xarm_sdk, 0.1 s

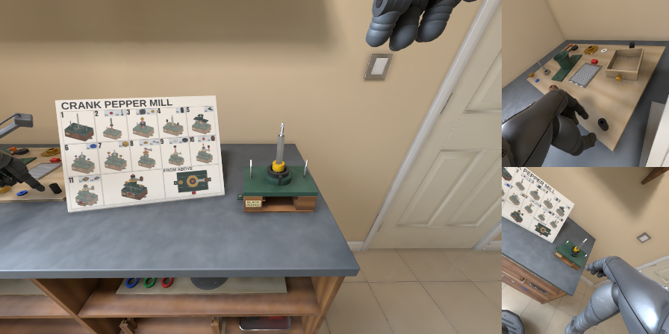R 304 -87 385, -3 0 -100, 100 0 -3, 96, tips 15 -12 123, 21 106 124, 4 106 125, -13 107 122, -28 104 102. L 627 599 59, 22 -13 -97, -49 -87 0, 16, tips 15 -25 124, 15 -68 126, 6 -43 74, -10 -40 66, -22 -40 59. Base. Head 0 17. Camera 216 2 366, 86 0 -52, 0 -100 0
right.set_servo_cartesian([304.1, -87.3, 385.4, -178.5, 0.1, 90.0])
right.set_gripper_position(850)
right.move_thumb(15.0, -12.0, 123.1)
right.move_index(21.1, 105.6, 124.2)
right.move_middle(4.0, 106.3, 125.3)
right.move_ring(-12.5, 106.7, 121.6)
right.move_little(-28.1, 104.4, 102.2)
left.set_servo_cartesian([627.1, 598.5, 58.6, 180.0, -14.9, -29.6])
left.set_gripper_position(139)
left.move_thumb(14.7, -25.3, 124.2)
left.move_index(15.1, -68.4, 125.9)
left.move_middle(6.2, -43.4, 73.9)
left.move_ring(-9.9, -40.0, 66.1)
left.move_little(-21.6, -39.6, 59.2)
base.move(0.0, 0.0, 0.0)
head.move(-0.1, 17.0)

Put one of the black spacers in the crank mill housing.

right.set_servo_cartesian([303.9, -87.4, 385.6, -178.5, 0.1, 90.0])
right.move_thumb(14.9, -12.0, 123.1)
left.set_servo_cartesian([633.2, 590.6, 64.7, 180.0, -14.9, -29.6])
left.set_gripper_position(142)
left.move_thumb(14.9, -25.0, 124.2)
left.move_index(15.0, -68.1, 125.9)
left.move_middle(6.6, -43.7, 74.0)
left.move_ring(-9.9, -40.0, 66.3)
left.move_little(-21.4, -39.5, 58.4)
head.move(0.0, 17.2)
